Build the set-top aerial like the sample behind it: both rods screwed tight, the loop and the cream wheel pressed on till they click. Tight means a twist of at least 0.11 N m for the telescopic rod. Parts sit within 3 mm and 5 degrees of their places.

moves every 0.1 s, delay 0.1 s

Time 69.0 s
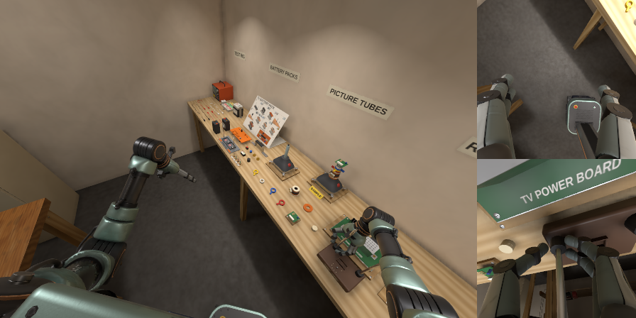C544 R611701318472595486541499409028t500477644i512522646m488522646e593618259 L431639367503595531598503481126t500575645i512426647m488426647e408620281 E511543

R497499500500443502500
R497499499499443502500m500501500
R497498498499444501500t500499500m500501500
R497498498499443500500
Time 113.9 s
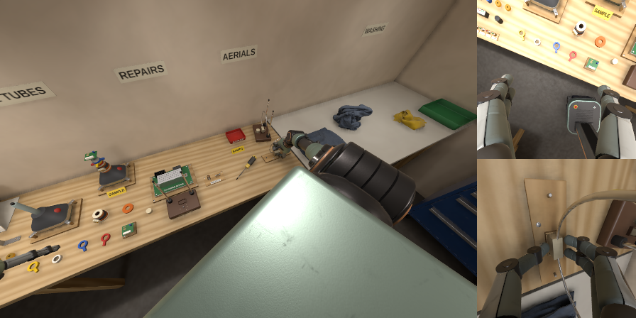C553 R561701416484592535462461584019t500482645i512518646m488518646e572607326 L348635257477595520573503569126t500575645i512426647m488426647e405617189 E456553

R500499499499500500500t500497501i500501501m500501501
R500497499t500511495i500492497m500491497
R500491499t500526485i500479490m500479490
R500484499t500535477i500472486m500472485
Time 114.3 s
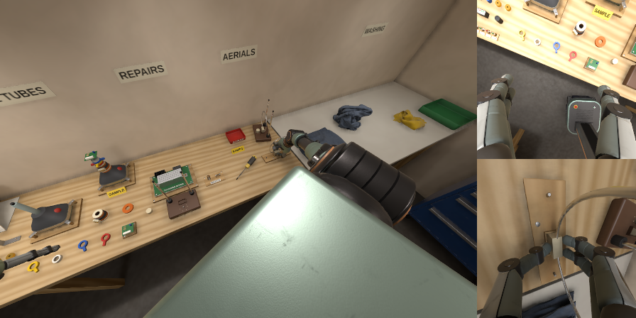C553 R561700416484593535463462585013t500485644i512516645m488515646e573606326 L348636257477595520573503569126t500575645i512426647m488426647e405617189 E456553

R498481496501500500500
R495482492i500472486m500472485
R487481484502501499500t500532480
R479478476502501498500m500471485
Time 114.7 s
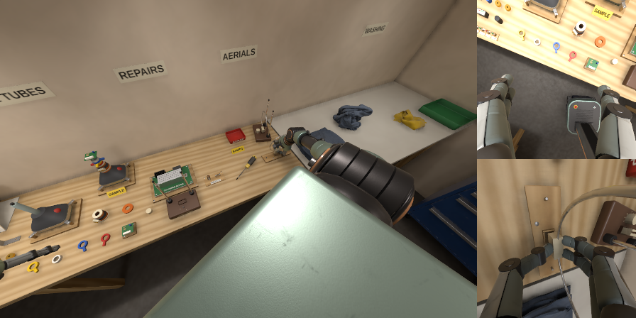C553 R560693414485592535462461584010t500488643i512515645m488515645e582602322 L348635257477595520573503569126t500575645i512426647m488426647e405617189 E456553

R471475467503501498500
R466473461503501499500
R462472455503502500500
R460473451503503502500
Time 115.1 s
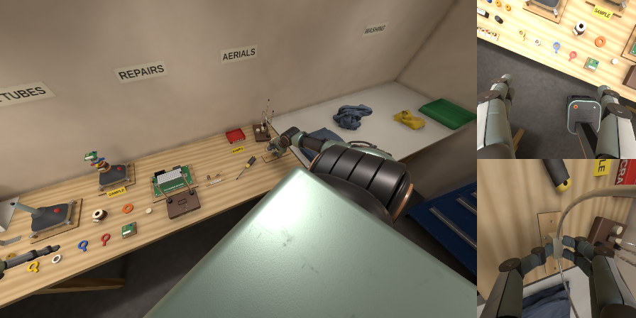C553 R548684400488591539462459583010t500488643i512515645m488515645e595592318 L348636257477595520573503569126t500575645i512426647m488426647e405617189 E456553

R459475449503503503500
R459476448503503504500
R461477449504504504500
R461478449504504505500
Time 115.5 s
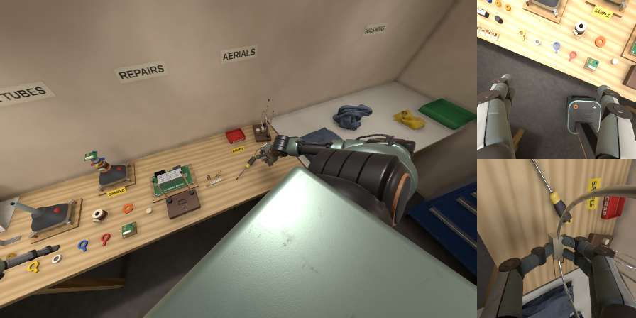C553 R531674380487589545467454582010t500488643i512515645m488515645e600588315 L348636257477595520573503569126t500575645i512426647m488426647e405617189 E456553

R465480453503504505500
R470482459503503504500
R477486469502502502500
R485491480501501502500
